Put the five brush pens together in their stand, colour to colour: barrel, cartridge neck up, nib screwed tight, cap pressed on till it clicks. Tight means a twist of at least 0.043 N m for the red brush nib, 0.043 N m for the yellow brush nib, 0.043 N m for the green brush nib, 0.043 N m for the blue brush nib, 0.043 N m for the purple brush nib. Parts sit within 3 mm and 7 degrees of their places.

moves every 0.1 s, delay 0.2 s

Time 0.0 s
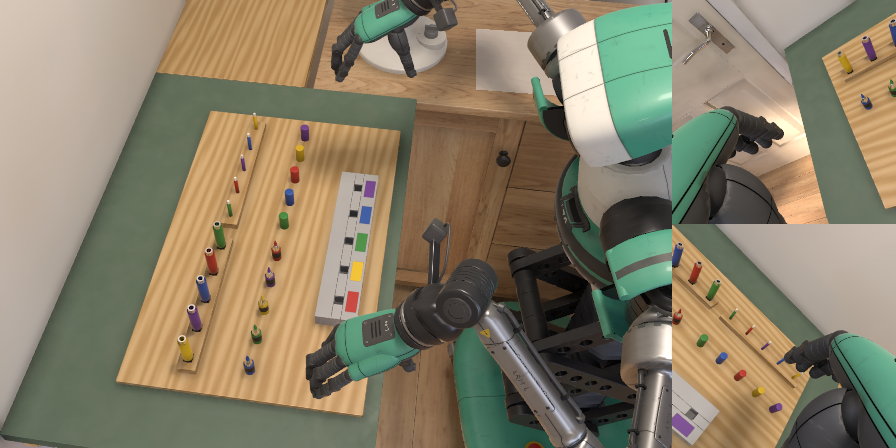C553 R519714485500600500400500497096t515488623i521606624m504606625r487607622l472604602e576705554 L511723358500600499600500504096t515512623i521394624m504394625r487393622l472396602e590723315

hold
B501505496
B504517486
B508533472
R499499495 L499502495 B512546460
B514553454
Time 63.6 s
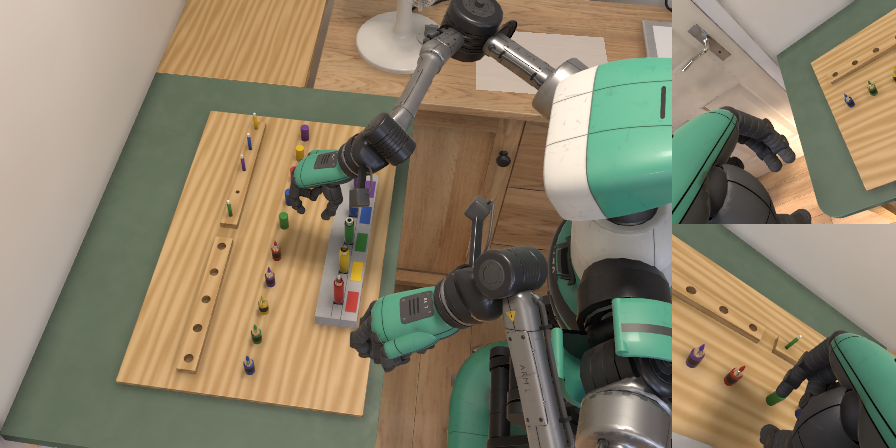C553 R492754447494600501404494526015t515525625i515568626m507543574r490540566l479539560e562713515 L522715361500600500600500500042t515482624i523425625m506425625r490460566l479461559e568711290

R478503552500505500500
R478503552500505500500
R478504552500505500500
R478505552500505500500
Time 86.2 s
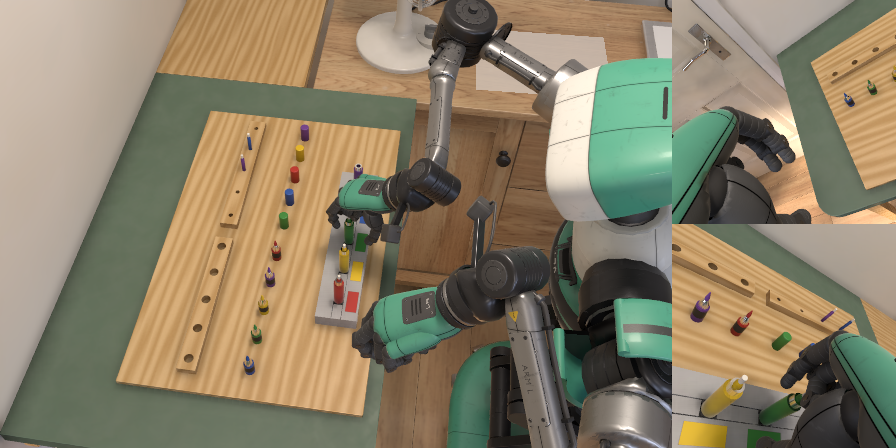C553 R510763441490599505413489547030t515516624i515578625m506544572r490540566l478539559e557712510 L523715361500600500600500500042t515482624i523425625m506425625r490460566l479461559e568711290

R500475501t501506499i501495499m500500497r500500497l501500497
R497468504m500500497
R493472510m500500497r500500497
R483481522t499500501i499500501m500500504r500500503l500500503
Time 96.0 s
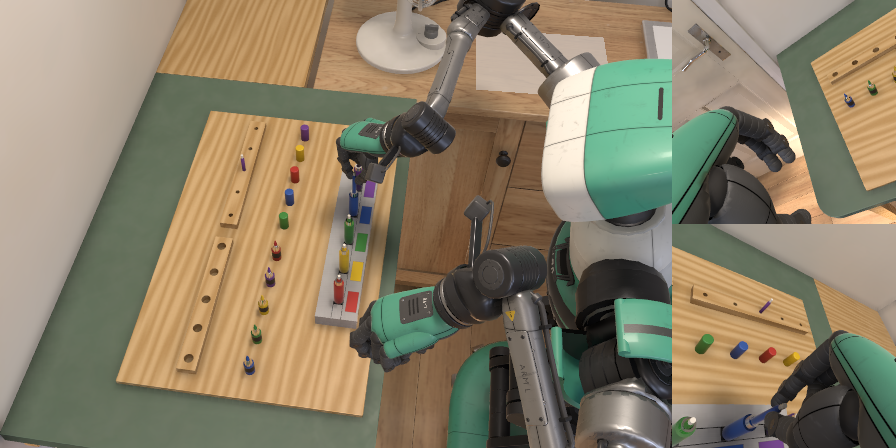C553 R511749461493599508422490561000t516537624i517555626m507544567r490542559l479540554e570703519 L522715361500600500600500500042t515482624i523425625m506425625r490460566l479461559e568711290

Rt500499500i500501500
Rt500498500i500502500
Rt500497500i500503500
Rt500494500i499507500m500500501r500500501l500500501
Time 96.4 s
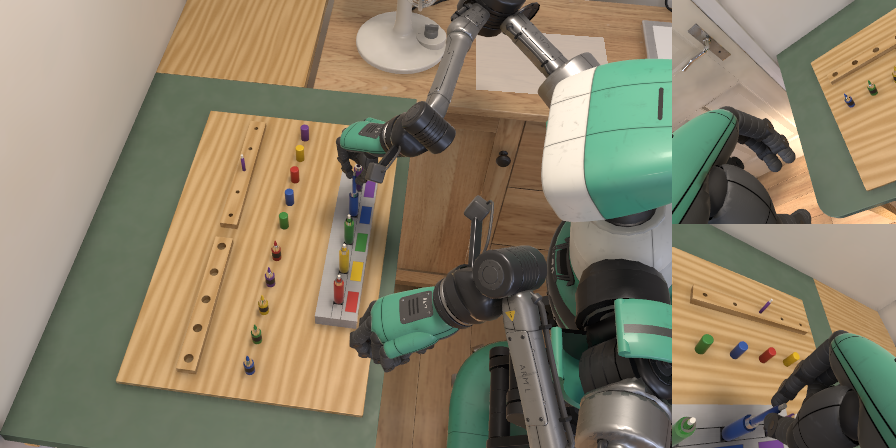C553 R511749461493599508422490562000t516535625i517556626m507544567r490542559l479540554e569703519 L522715361500600500600500500042t515482624i523425625m506425625r490460566l479461559e568711290

Rt500490500i499511500m500500502r500500503l500499502
R501500499t500486500i499515500m500501503r500500504l500499504
R502501494499500500500t499485500i499516500m500501503l500499504
R503503490498500500500t500490500m500500502l501499503
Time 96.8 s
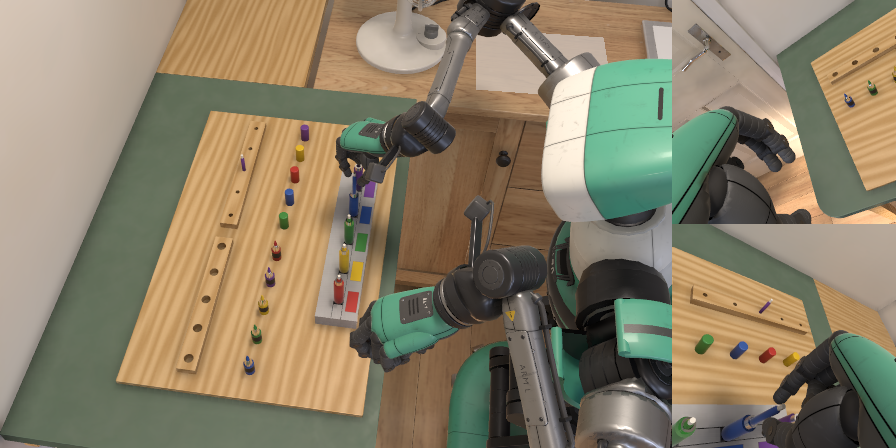C553 R511749461493599508422490562009t516530625i516562626m507544568r490542560l478540554e569703519 L522715361500600500600500500042t515482624i523425625m506425625r490460566l479461559e568711290

R503506489498500500500m499499504r500500502l500500502
R503508491498500500500t500498500l501500501
R502508494m500499503l500500501
R501508498r500499501
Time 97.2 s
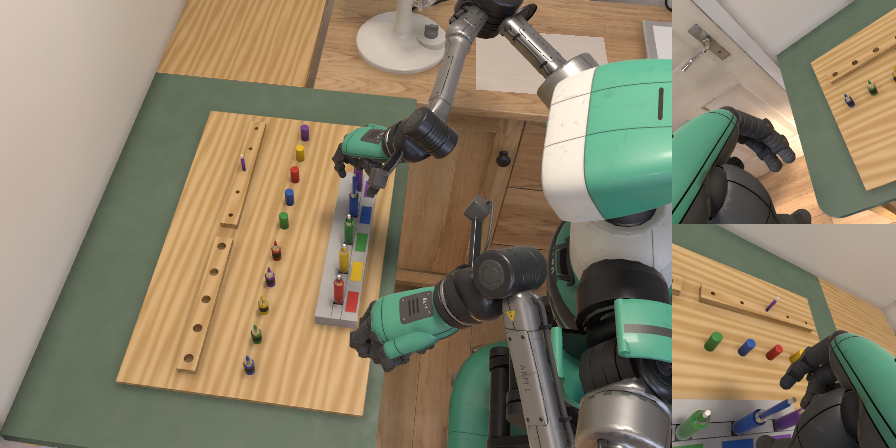C553 R512751457493600507422491562030t515516625i515578626m507545571r490542563l479539559e568703518 L522715361500600500600500500042t515482624i523425625m506425625r490460566l479461559e568711290

R500509500
R500512500m500500501r500499501
R500515500r500499501
R501518501
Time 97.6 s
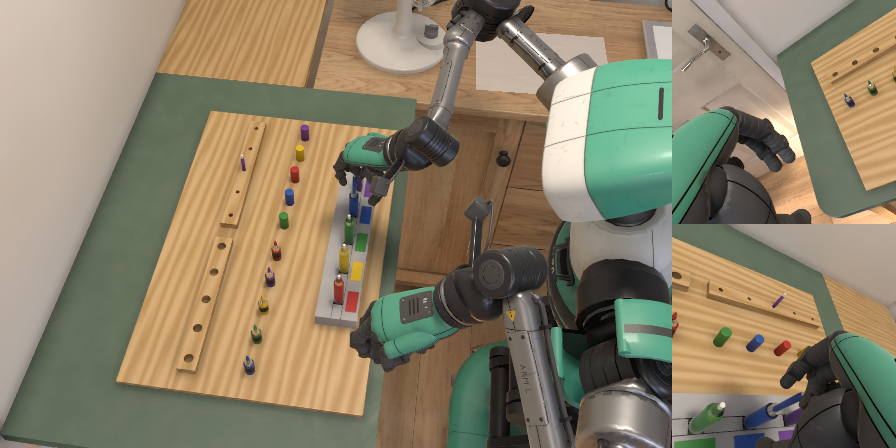C553 R512754456493600505422491562031t515515625i515578626m506544573r490541565l478539559e567704517 L522715361500600500600500500042t515482624i523425625m506425625r490460566l479461559e568711290

R501519501499500499500m500500502
R500519501m499500503
R500519501
R500519501
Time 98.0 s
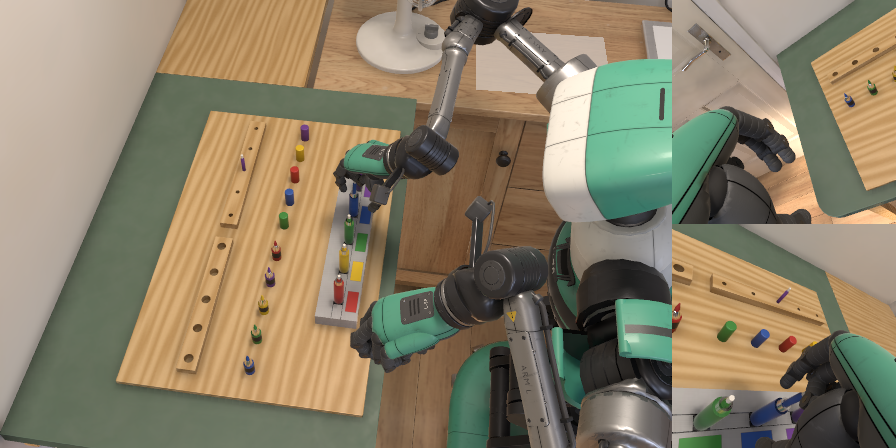C553 R512758456492600506422491562031t515515625i515578626m506544573r490540566l479539559e566706517 L522715361500600500600500500042t515482624i523425625m506425625r490460566l479461559e568711290

R500519500m500500503
R500518500
R501517500
hold
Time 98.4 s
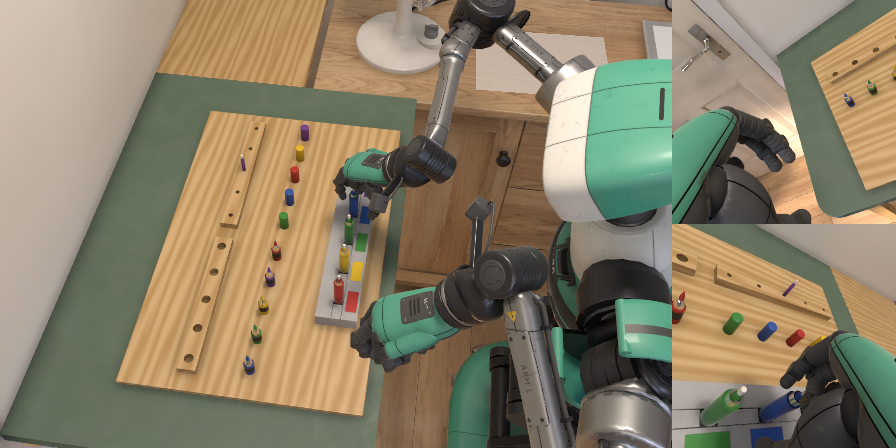C553 R512763456492600505422490562031t515515625i515578626m506543573r490540566l479539559e565709517 L523715361500600500600500500042t515482624i523425625m506425625r490460566l479461559e568711290

Rm500500505
hold
R501515501t500503500i500496500m500500504
R501511501t500509500i500494500m500500503
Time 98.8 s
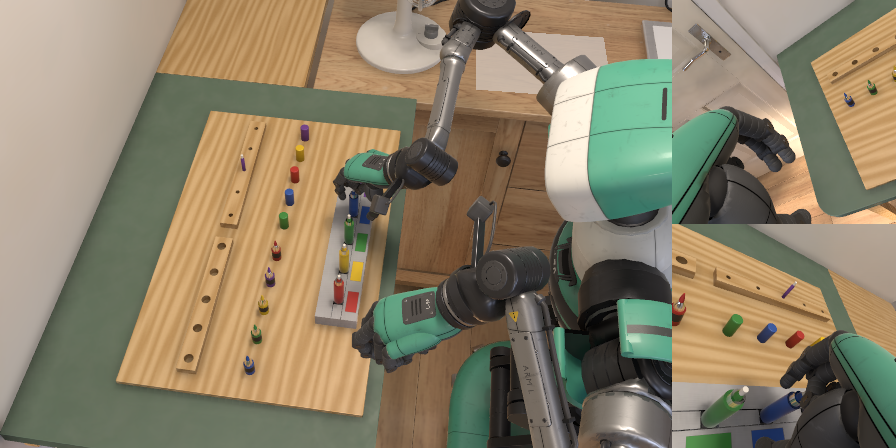C553 R512763456491599506422489562031t515515625i515578626m506544572r490540566l479539559e565709517 L523715361500600500600500500042t515482624i523425625m506425625r490460566l479461559e568711290

R501504501t500505500i500494500m500500502
R501490501t500505500i500493500
R500477501t500505500i500494500e505489501
R496470503t500501499i500497499e507487501
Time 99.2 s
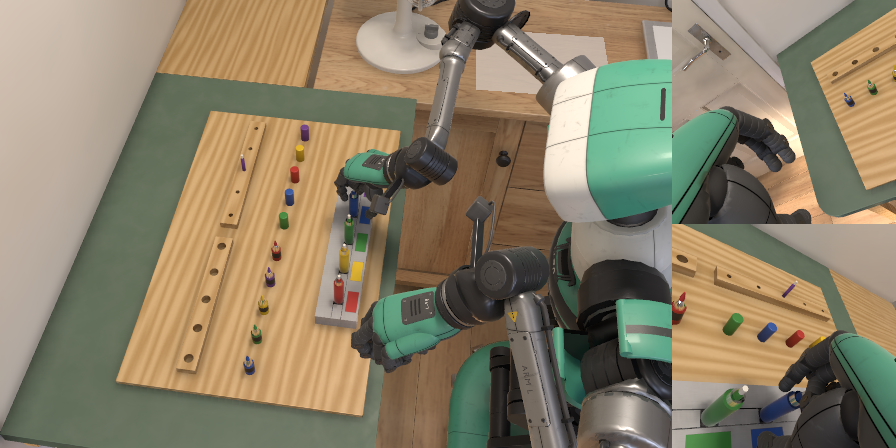C553 R512763456492599506422490562023t515521625i515574626m506544573r490540566l479539559e565709517 L523715361500600500600500500042t515482624i523425625m506425625r490460566l479461559e568711290

R492474505500499499500t500506499i500493499m500500499r500500499l500500499e506490502
R481483513500498499500t500502500i500499500m500500501r499500500l501500500e506497504
R468489520499497499500e507500506
R458494527499496499500m500500501r500500501l500500501
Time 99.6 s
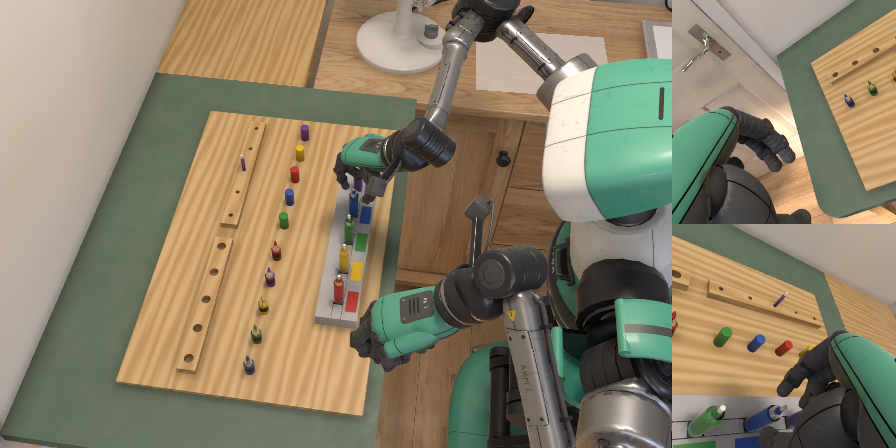C553 R511754457494600505422492562017t515524624i515568625m506544574r490540566l478539559e567705518 L522715361500600500600500500042t515482624i523425625m506425625r490460566l479461559e568711290

R454497529499496500500
R453500530499496500500
R452502530500496500500
R452505530500495500500
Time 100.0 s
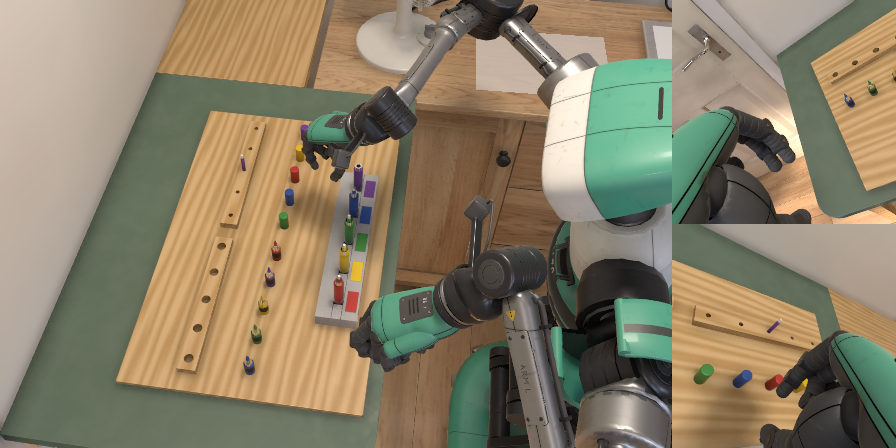C553 R496750466495600504419494558015t515526625i515568626m506543575r490540566l478539560e569706520 L522715361500600500600500500042t515482624i523425625m506425625r490460566l479461559e568711290

R452507530500495500500
R453511529499496500500
R455515528499496501500
R462521524500496501500
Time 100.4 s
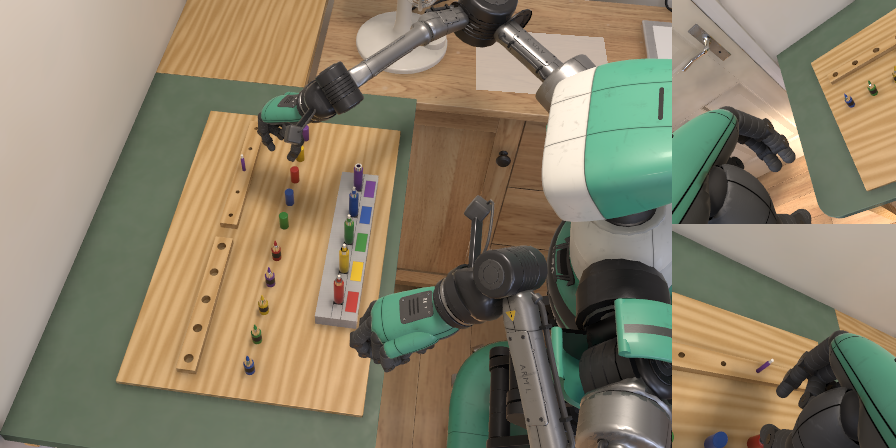C553 R476752479497600503415496552015t515526625i515568626m506544575r490540566l478539560e566709518 L522715361500600500600500500042t515482624i523425625m506425625r490460566l479461559e568711290

R471524519500497501500
R483522510e493506494
R493516504e498503498
R499508500
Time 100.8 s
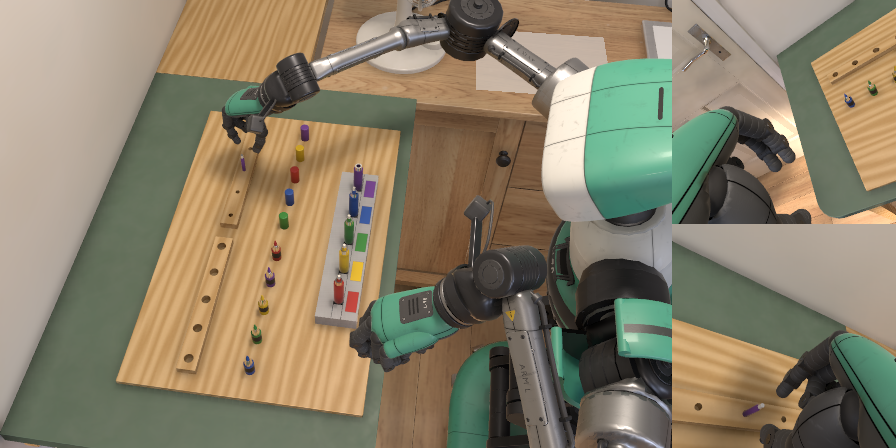C553 R461759489497600502412497548015t515526625i515568626m506544575r490540566l478539560e561714514 L522715361500600500600500500042t515482624i523425625m506425625r490460566l479461559e568711290

R500504500500500500500
hold
hold
R500505500501500500500t500504500i500496500
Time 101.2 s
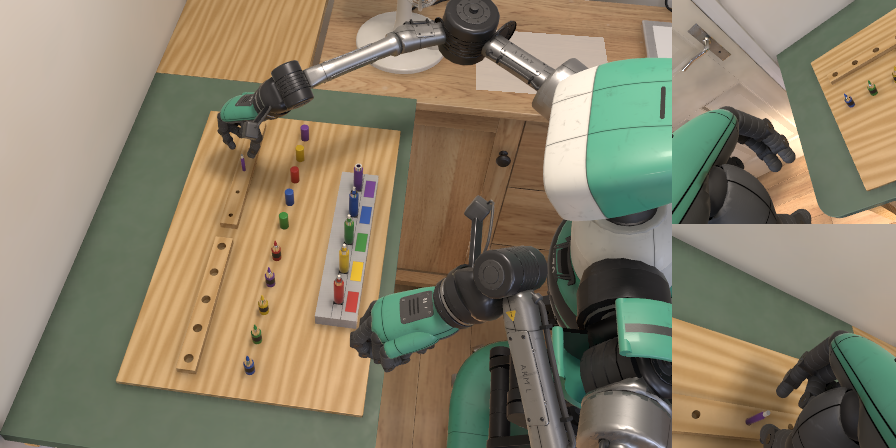C553 R459764490497600502412496548015t515526625i515568626m506544575r490540566l478539560e560715514 L522715361500600500600500500042t515482624i523425625m506425625r490460566l479461559e569711290

R499511500t500506500i500494500
R499515500t500506500i500493500
R500515500t500505500i501493500
R500512500t500505500i501493500
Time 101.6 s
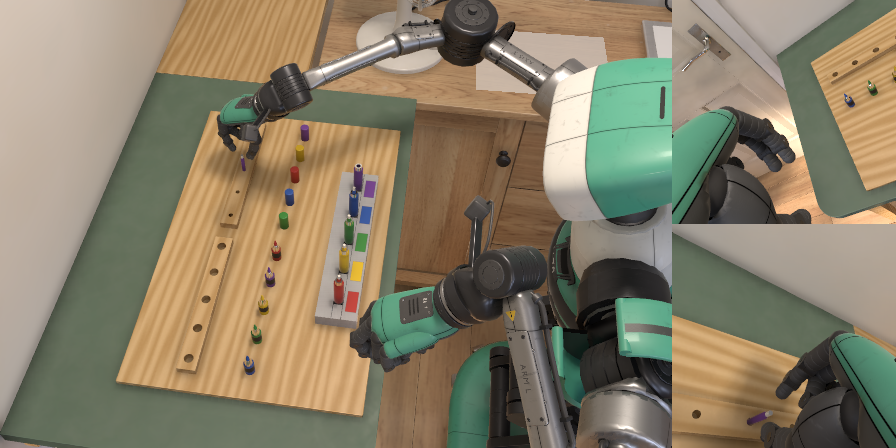C553 R458766490497600502412496548011t515529625i515565626m506544575r490540566l478539560e560715513 L522715361500600500600500500042t515482624i523425625m506425625r490460566l479461559e569711290

R500507500t500505500i501493500
R500503500t500505500i501493500
Rt500505500i501494499
Rt500503499
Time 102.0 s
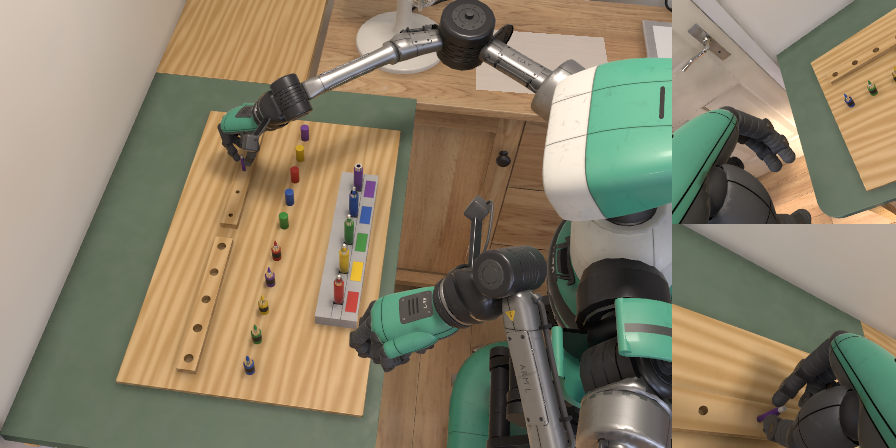C553 R458771490497600502412496548000t515535625i516557626m506544575r490540566l478539560e559717513 L522715361500600500600500500042t515482624i523425625m506425625r490460566l479461559e569711290

Rt500507497i500493497m500500497r500501498l501500498
Rr500500497
Rt501509498i501492498m500500497l501500497
Rt501508498m500500497r500500497
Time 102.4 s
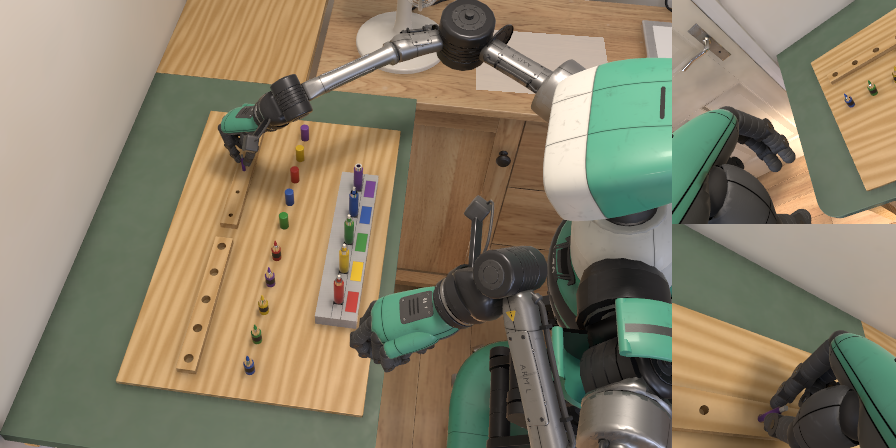C553 R458771490497600502412496548000t515536625i517554626m506544574r490540566l479539560e559717513 L522715361500600500600500500042t515482624i523425625m506425625r490460566l479461559e569711290

Rm500500497r500500497l500500497
hold
Rm500500497r500501498l500501498
R500495500
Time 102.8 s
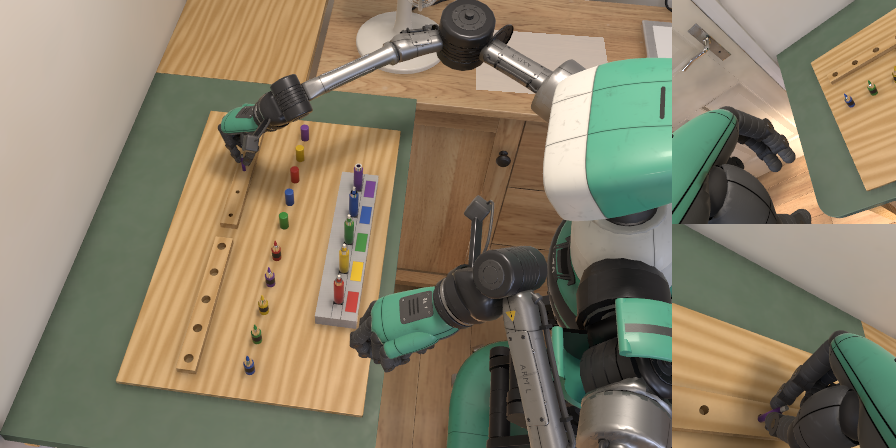C553 R458771490497600502412496548000t515537625i517554626m506544570r490540562l479539556e559717513 L522715361500600500600500500042t515482624i523425625m506425625r490460566l479461559e569711290

R502488500
R506479498r499501499l500501499
R514473496500501500500
R528471493500503500500
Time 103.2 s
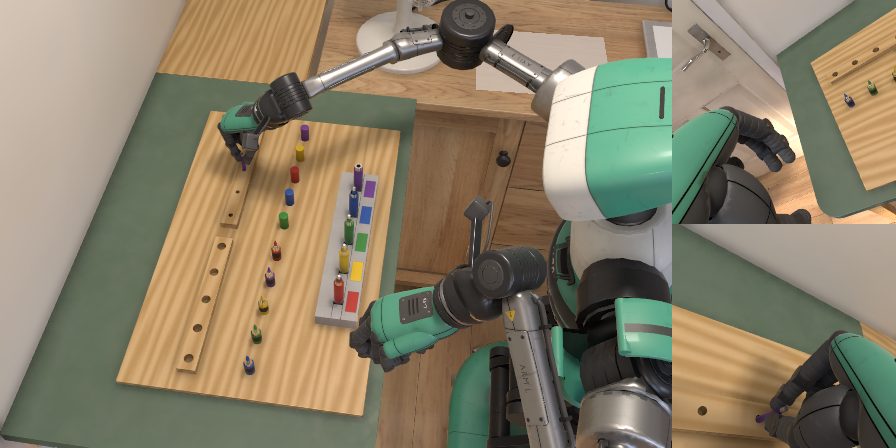C553 R458769490497600502412496548000t515536625i517553626m506544567r491541560l479540554e559717514 L522715361500600500600500500042t515482624i523425625m506425625r490460566l479461559e569711290

R540472491500504499500
R548475489500504499500
R550477488500504499500
R552480487500505500500
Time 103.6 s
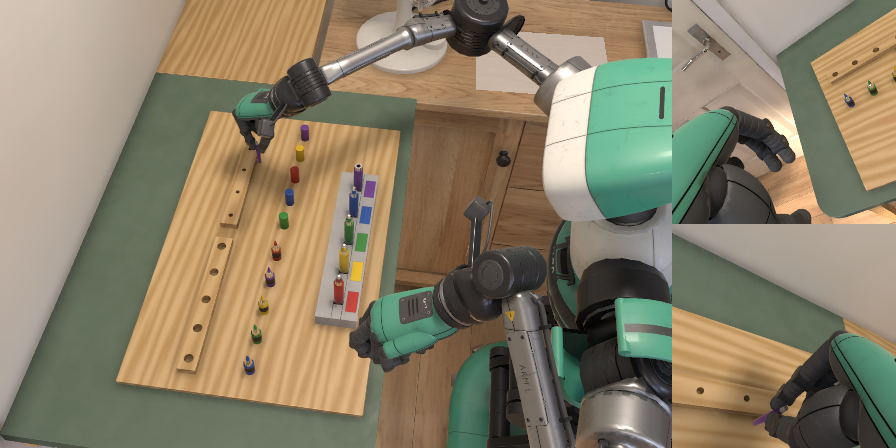C553 R468758487497600503414496551000t515536625i517553626m506544567r490541559l478541554e565712518 L522715361500600500600500500042t515482624i523425625m506425625r490460566l479461559e569711290

R553481487500505499500
R553483486500505499500e521492511
R552484486499505499500e520490509
R549487488499504499500t503508498m500501499
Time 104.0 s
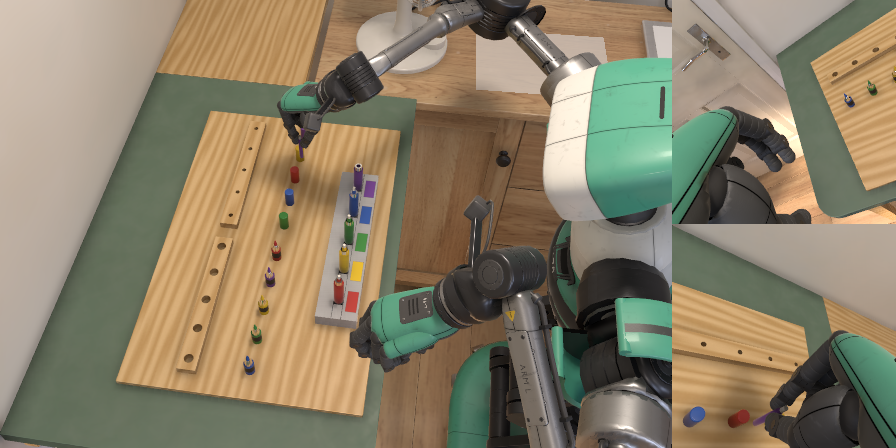C553 R489750482496600503417495556000t515536625i517553626m506544567r490541559l478541554e575709525 L522715361500600500600500500042t515482624i523425625m506425625r490460566l479461559e569711290

R542489490500504499500
R530495493
R517499495
R507502498
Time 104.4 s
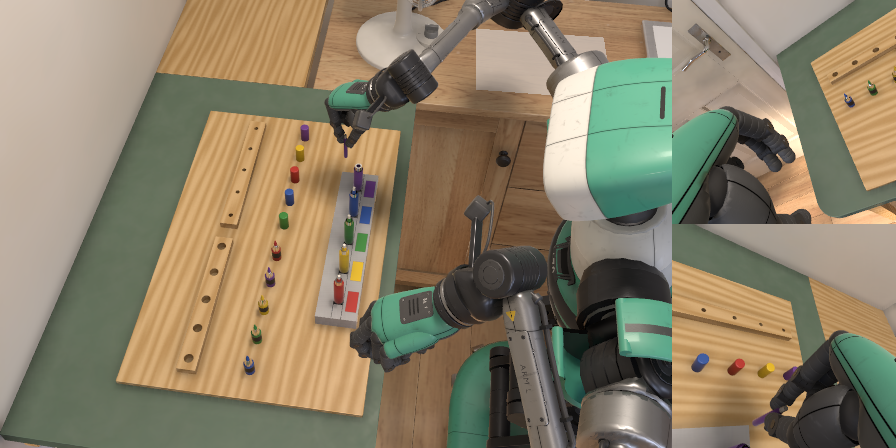C553 R509744477496600502421495561000t516536625i517553626m506544566r490541559l478541554e582706529 L522715361500600500600500500042t515482624i523425625m506425625r490460566l479461559e569711290

hold
hold
hold
R500504499501501501500
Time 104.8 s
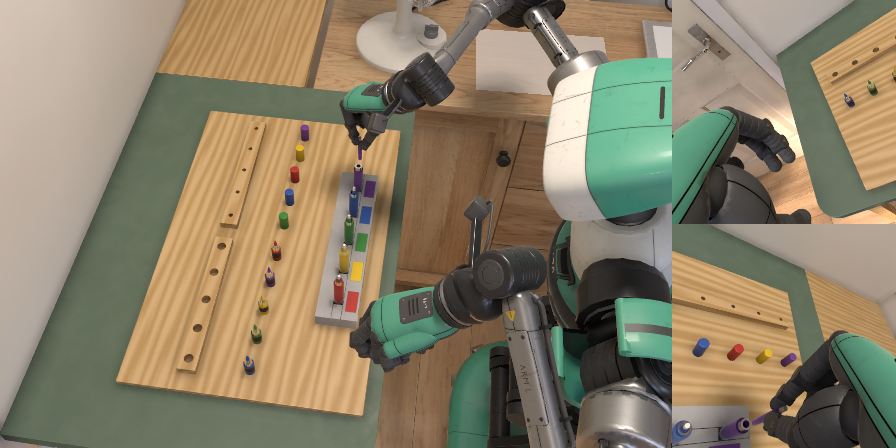C553 R513744476497600503421496562000t516536625i517553626m506545566r490541559l478541554e584706529 L522715361500600500600500500042t515482624i523425625m506425625r490460566l479461559e569711290

R500508499502501502500
R500509499
R500506500
R500504500
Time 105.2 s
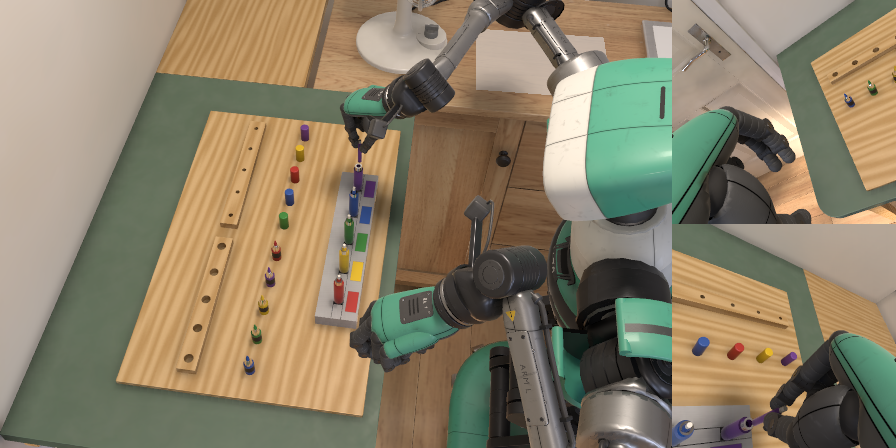C553 R513746476495600504422494562000t516536625i517553626m506545566r490541559l478541554e583707529 L522715361500600500600500500042t515482624i523425625m506425625r490460566l479461559e569711290

R500502500
R500501500
hold
hold
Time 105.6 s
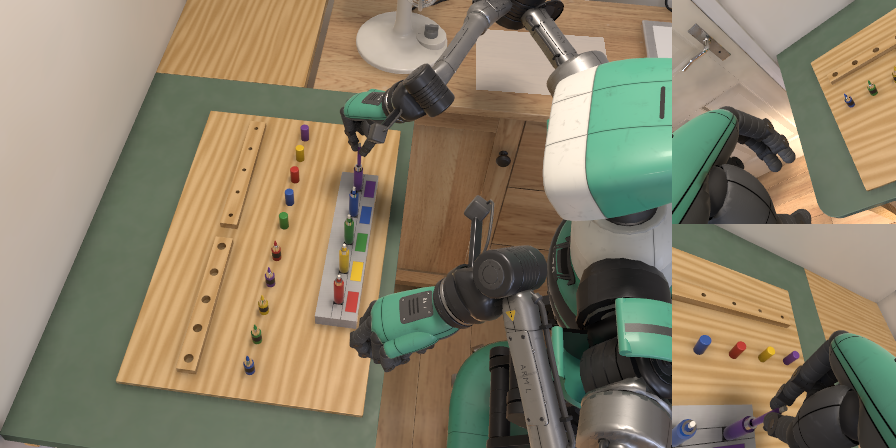C553 R513748476495600504422493562000t516536625i517553626m506545566r490541559l478541554e583707529 L522715361500600500600500500042t515482624i523425625m506425625r490460566l479461559e569711290

hold
R500500500
hold
R499501500t501508498i501494498
R500502500
R500504500
R500504500
hold
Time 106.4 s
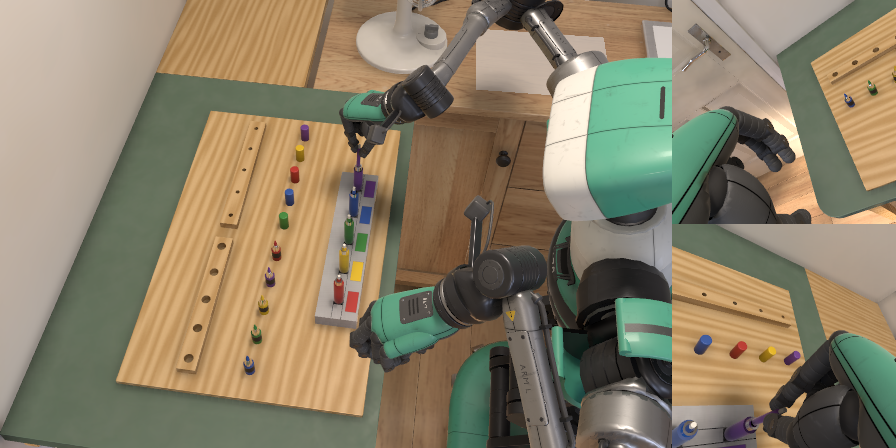C553 R513749476495600504422493562000t516535625i517552626m506545566r490541559l478541554e583708529 L522715361500600500600500500042t515482624i523425625m506425625r490460566l479461559e569711290

R501501500
hold
hold
R500500501t501507498i500497499
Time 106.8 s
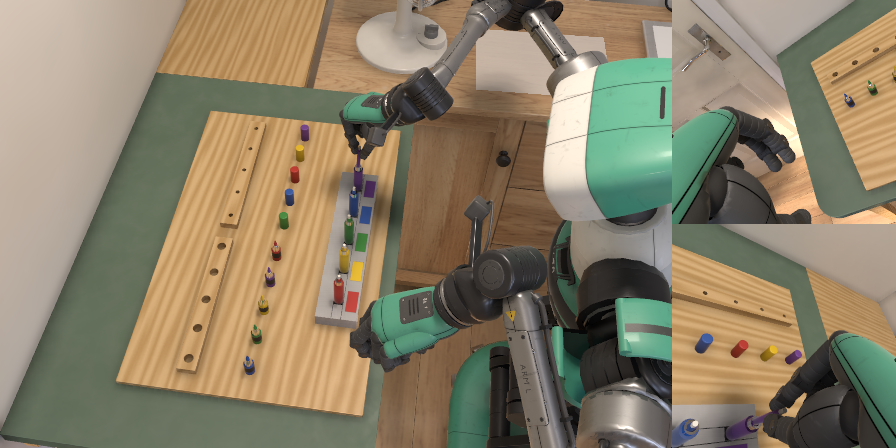C553 R513749476495600504422493562000t516535625i517552626m506545566r490541559l478541554e583708529 L522715361500600500600500500042t515482624i523425625m506425625r490460566l479461559e569711290

R500499500t500503499i500499500
R500499500t500499500i500501500
Rt500499500i500502501
Rt500498500
Rt500498500i499503501
Rt500495499i499507500m500500501r500500501l500500501
